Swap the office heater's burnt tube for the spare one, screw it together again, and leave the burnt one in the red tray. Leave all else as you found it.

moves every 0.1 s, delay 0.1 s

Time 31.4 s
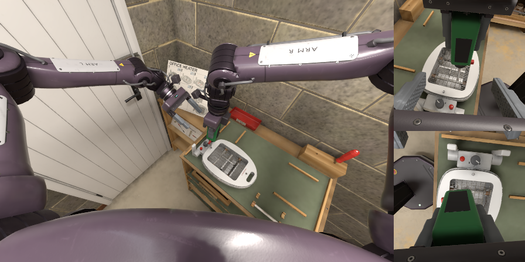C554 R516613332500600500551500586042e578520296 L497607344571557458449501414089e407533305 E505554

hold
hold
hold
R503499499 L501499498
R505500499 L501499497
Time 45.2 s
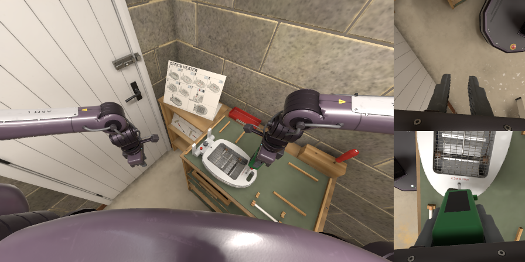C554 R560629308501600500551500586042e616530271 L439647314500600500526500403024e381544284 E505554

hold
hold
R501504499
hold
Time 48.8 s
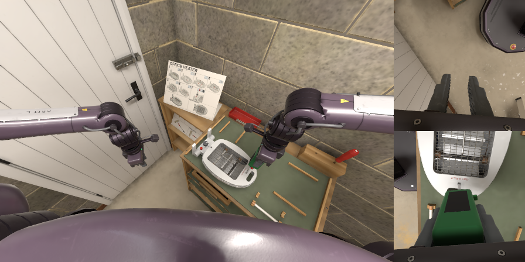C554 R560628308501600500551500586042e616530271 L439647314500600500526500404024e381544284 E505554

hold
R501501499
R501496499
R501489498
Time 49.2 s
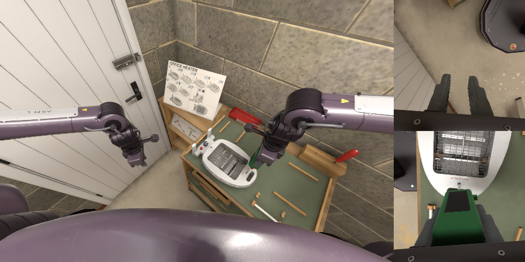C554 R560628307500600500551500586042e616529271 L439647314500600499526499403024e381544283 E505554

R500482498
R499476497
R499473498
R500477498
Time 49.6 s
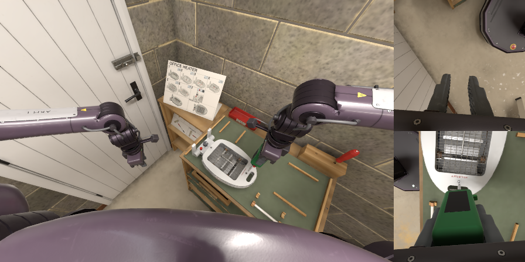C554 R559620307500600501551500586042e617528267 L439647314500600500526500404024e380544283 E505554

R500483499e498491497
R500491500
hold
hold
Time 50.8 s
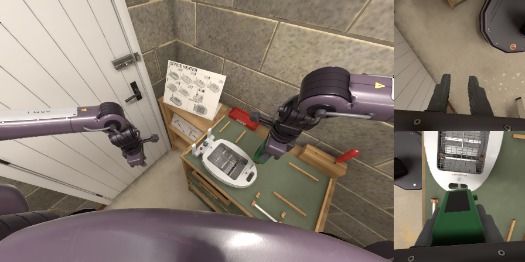C554 R559614307500600500551500586042e617524265 L439647314500600500526500404024e380544283 E505554

B500500482
B500500472
B500500463
B500500455
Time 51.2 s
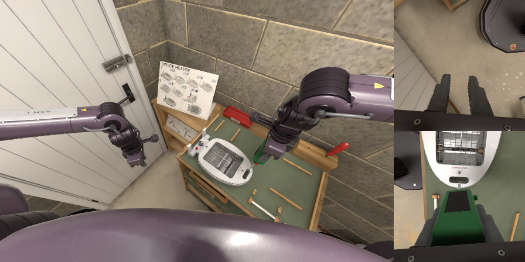C554 R559614307500600500551500586042e617524267 L439647314500600500526499404024e380544281 E505554

B500500447
B500500440
B500500434
B500500430
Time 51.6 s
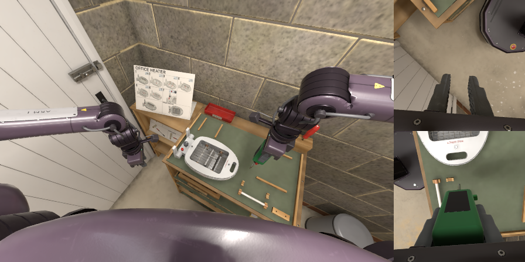C554 R559614307500600500551500586042e616524268 L439647314500600499526499404024e379544280 E505554

B500500426
B500500423
B500500421
B500500421
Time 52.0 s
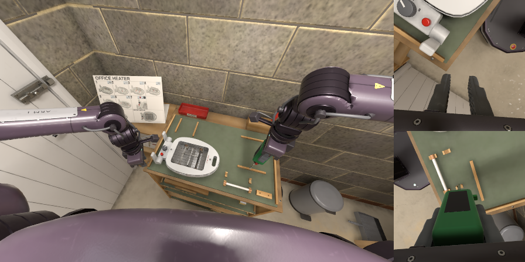C554 R559614307500600500551500586042e616524269 L439647314500600499526499403024e378544279 E505554

B500500422
B500500423
B500500426
B500500431
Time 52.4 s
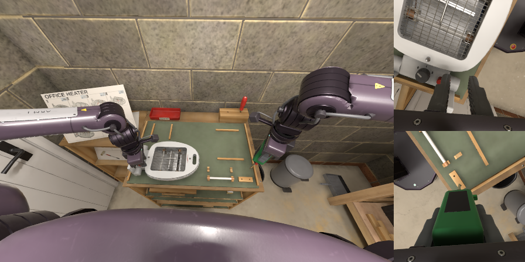C554 R559614307500600500551500586042e616524269 L439647314500600499526499404024e378544279 E505554

B500500437
B500500443
B500500450
B500500457
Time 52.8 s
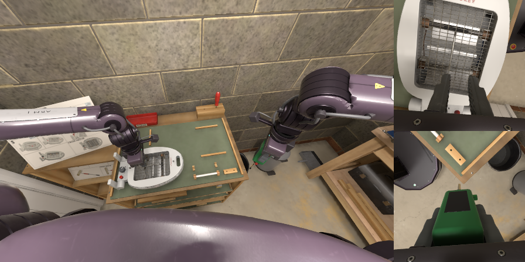C554 R559614307500600500551500586042e616524268 L439647314500600499526499404024e379544281 E505554

B500500466
B500500475
B500500485
B500500494
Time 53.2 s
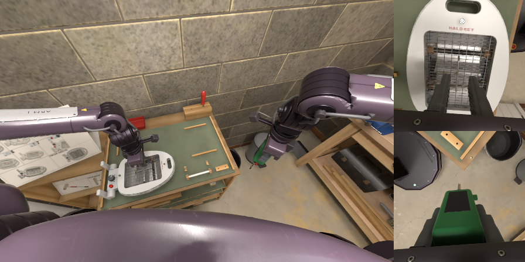C554 R559614307500600500551500586042e616524266 L438647314500600499526500404024e380544282 E505554

hold
hold
L498508498
L497517498
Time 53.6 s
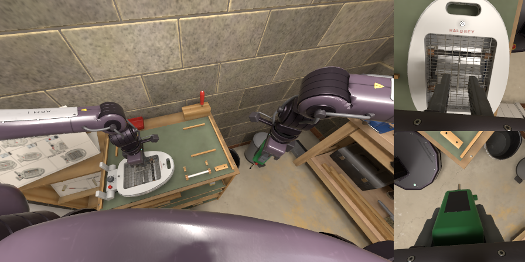C554 R559614307500600500551500586042e617524266 L439647314500600500526500403024e380544283 E505554

L496525498500499500500e500516502
L495530497501498500500e501517502
L496531497
L498528499
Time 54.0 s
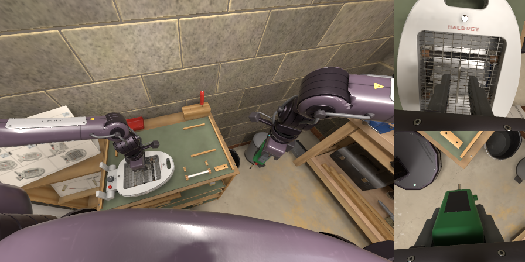C554 R559614307500600500551500586042e617524266 L437659313500600500528500404024e381550284 E505554

L499523498e503516503
L500517498
L500508498
L501501499
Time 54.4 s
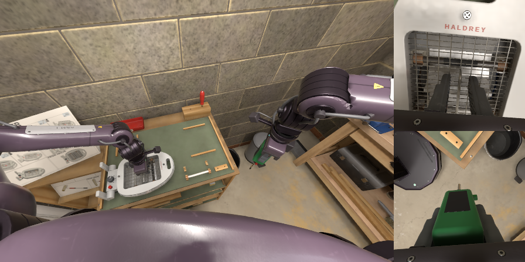C554 R559615307500600500551500586042e617524266 L436669313500600500528500404024e382556285 E505554

hold
L500499499500500500476
hold
hold
hold
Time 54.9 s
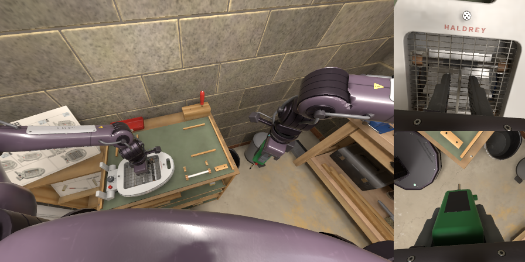C554 R559615307500600500551500586042e617524266 L436669313500600500528500404021e382556285 E505554

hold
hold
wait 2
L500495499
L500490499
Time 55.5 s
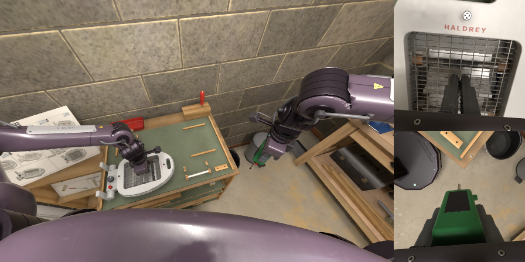C554 R559615307500600500551500586042e617524266 L436669313500600500528500404003e382556285 E505554

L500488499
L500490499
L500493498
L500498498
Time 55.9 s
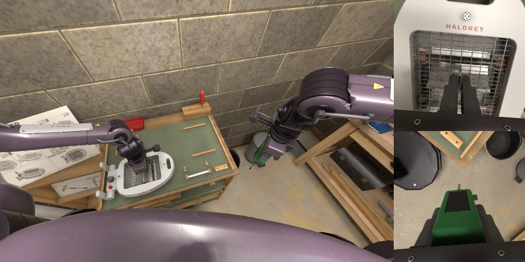C554 R559615307500600500551500586042e617524266 L436665313500600500528500404004e381555284 E505554

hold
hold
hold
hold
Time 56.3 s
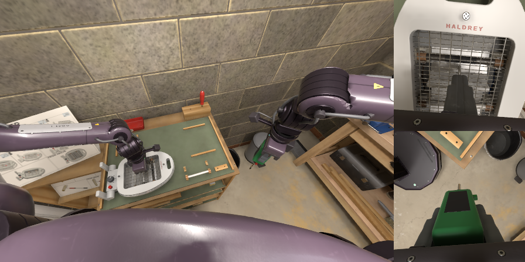C554 R559615307500600500551500586042e617524266 L436665313500600500528500404000e381555284 E505554

hold
L500499499500500500524
hold
hold
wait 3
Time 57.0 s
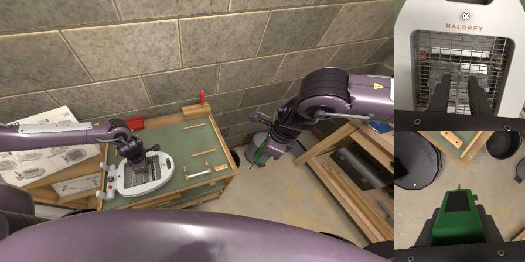C554 R559615307500600500551500586042e617524266 L436664313500600500528500404024e381555284 E505554

L500502498
L500506498
L500509499
L500509499
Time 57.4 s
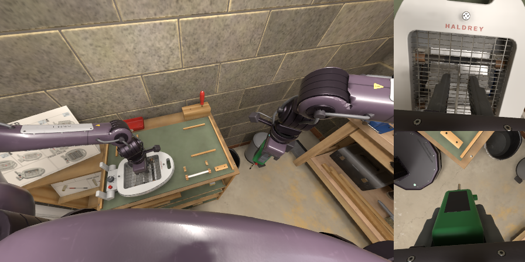C554 R559615307500600500551500586042e617524266 L436666313500600500528500404024e381555284 E505554

L500507499
hold
hold
L500499498500500500476
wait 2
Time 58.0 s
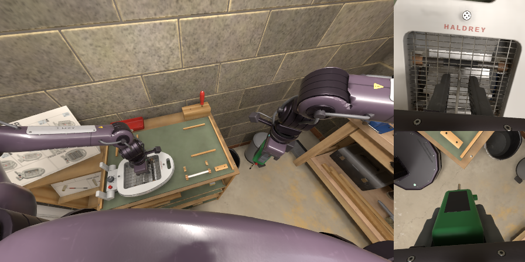C554 R559615307500600500551500586042e617524266 L436669313500600500528500404024e382556285 E505554

hold
hold
hold
hold
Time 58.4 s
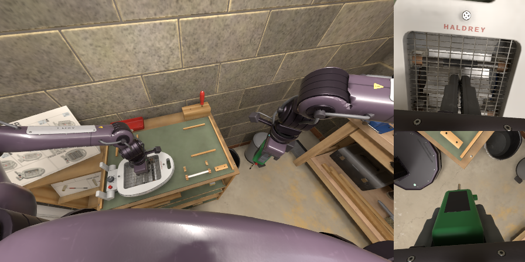C554 R559615307500600500551500586042e617524266 L436669313500600500528500404003e382556285 E505554

hold
L500495499
L500490499
L500488499
L501489499
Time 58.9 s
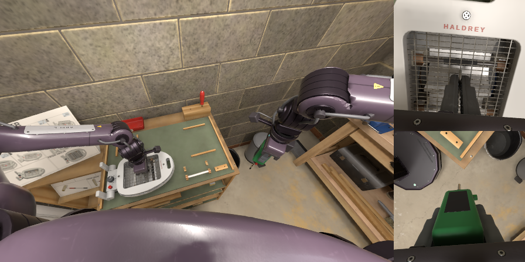C554 R559615307500600500551500586042e617524266 L436667313500600500528500404003e382556285 E505554

hold
L501495499
L501496499
L501497499501500499500
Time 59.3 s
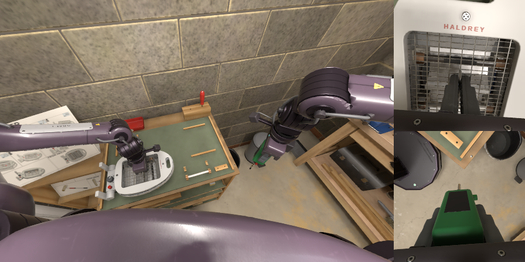C554 R559615307500600500551500586042e617524266 L436665313499600499528500404003e381555284 E505554

hold
hold
L501503499
L500508499
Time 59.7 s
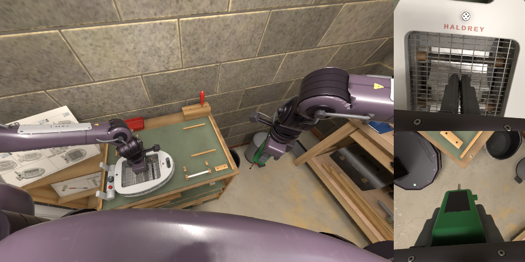C554 R559615307500600500551500586042e617524266 L436664313500600500528500404003e381555283 E505554

L500510499
L500509499
hold
L499501498
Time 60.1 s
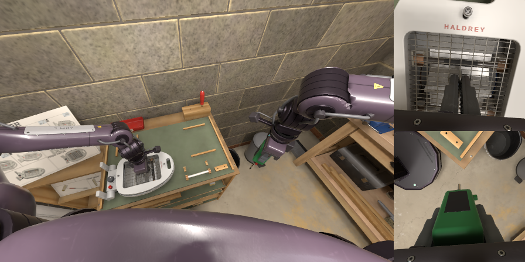C554 R559615307500600500551500586042e617524266 L437668313501600500528500404003e382557285 E505554

hold
hold
L500500499500500501521
L500500499
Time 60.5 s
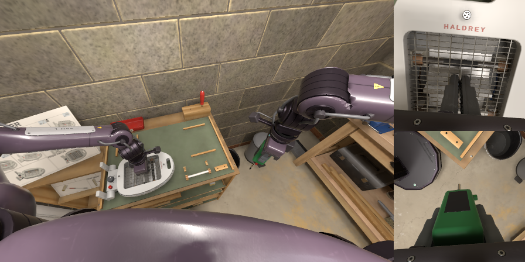C554 R559615307500600500551500586042e617524266 L436669313501600500528500404003e382557285 E505554

hold
hold
hold
hold
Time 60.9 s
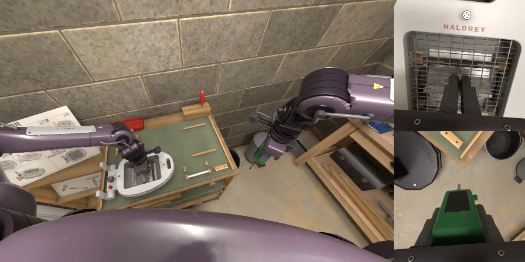C554 R559615307500600500551500586042e617524266 L436669313500600500528500404012e382557285 E505554

hold
hold
L500492499
L500484499
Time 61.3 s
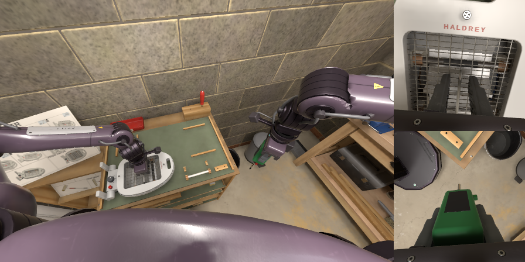C554 R559615307500600500551500586042e617524266 L436669313500600500528500404024e382557285 E505554

L500475499
L500469499e496488495
L500467498e497487495
L500468498e496490494
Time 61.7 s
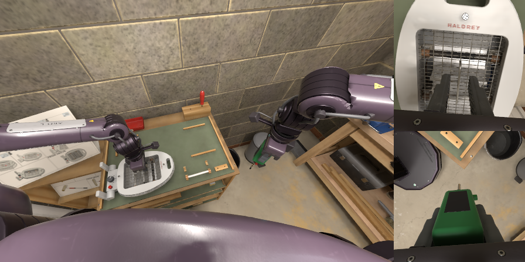C554 R559614307500600500551500586042e617524266 L436657313500600501528501404024e380553282 E505554

L500475499e497493496
L500484499e499496499
L500492499e501496503
Le501498504
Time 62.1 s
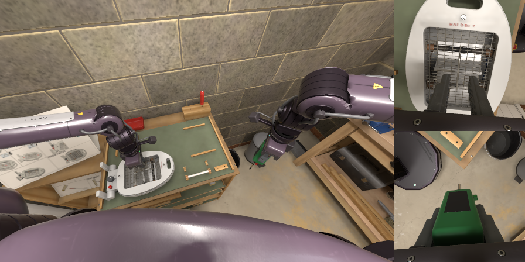C554 R559615307500600500551500586042e617524266 L436648313500600500528500404024e378550279 E505554

hold
hold
hold
B500500505
B500500514
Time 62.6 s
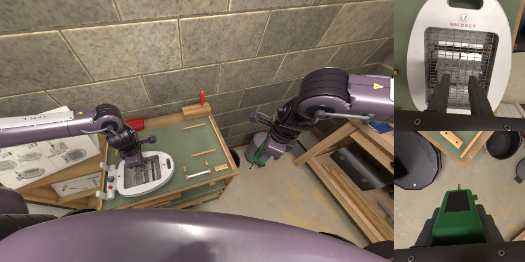C554 R559615307500600500551500586042e617524266 L436648313500600500528500404024e378549279 E505554

B500500524
B500500533
B500500542
B500500550
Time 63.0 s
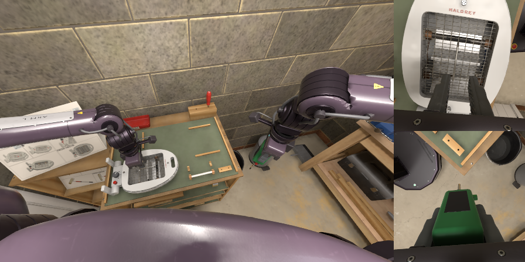C554 R559615307500600500551500586042e617524266 L436648313500600500528500404024e377549279 E505554

B500500557
B500500564
B500500569
B500500573
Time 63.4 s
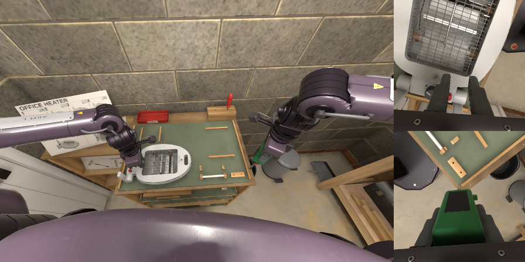C554 R559615307500600500551500586042e617524266 L436648313500600500528500404024e378549279 E505554

B500500576
B500500578
B500500579
B500500579
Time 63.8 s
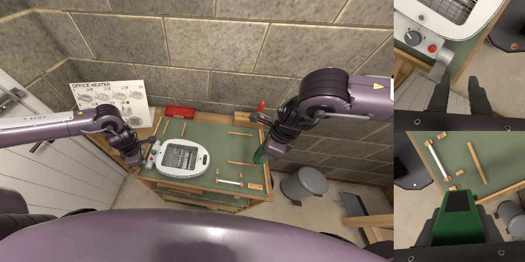C554 R559615307500600500551500586042e617524266 L436648313500600500528500404024e378549279 E505554

B500500576
B500500573
B500500568
B500500563
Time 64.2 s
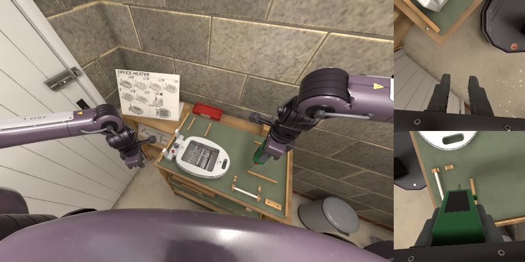C554 R559615307500600500551500586042e617524266 L436648313500600500528500404024e378549279 E505554

B500500557
B500500550
B500500542
B500500533
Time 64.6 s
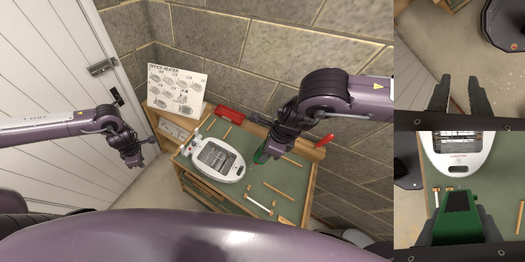C554 R559615307500600500551500586042e617524266 L436648313500600500528500404024e378549279 E505554

B500500523
B500500513
hold
hold
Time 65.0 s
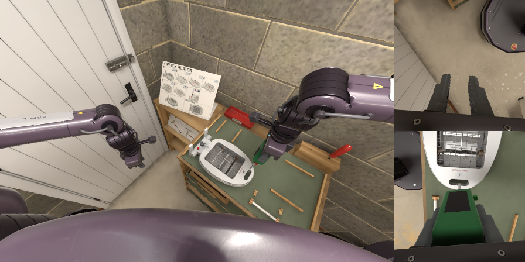C554 R559615307500600500551500586042e617524266 L436648313500600500528500404024e378549279 E505554

R495499503 B500500500
R487500509
R478500517
R470501524500499500500
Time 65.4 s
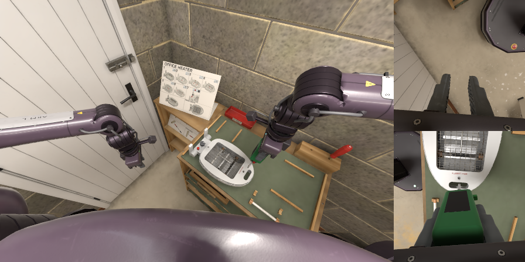C554 R556615309500600500551500586042e614524269 L436648313500600500528500404024e377549280 E505554

R465501528
R463501529e463495534
R462501529501499500500e461497532
R463501529e460500529
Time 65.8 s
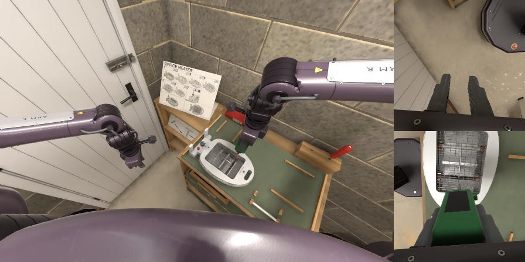C554 R542616321500600500550500587042e601521284 L436648313500600500528500404024e378549279 E505554

R463502529500499501500e459502526
R464502529
R467501527
R471500523
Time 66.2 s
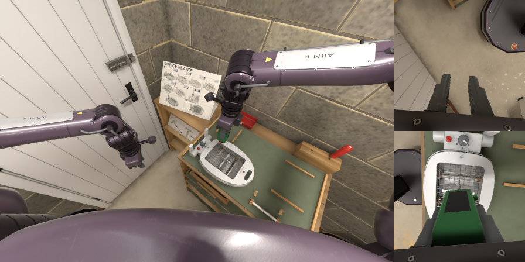C554 R526618335500600499549501587042e583522295 L436648313500600500528500404024e378549279 E505554

R480500516501499500500
R489499510
R496499503
hold
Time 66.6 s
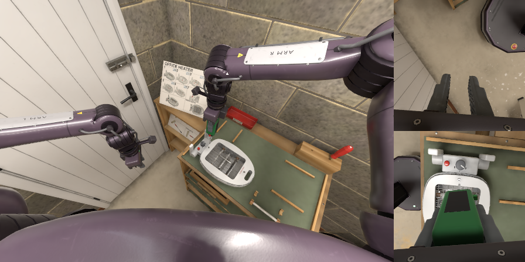C554 R516618343500600500548500588042e572524300 L437648313500600500528500404024e379549279 E505554

hold
hold
hold
hold
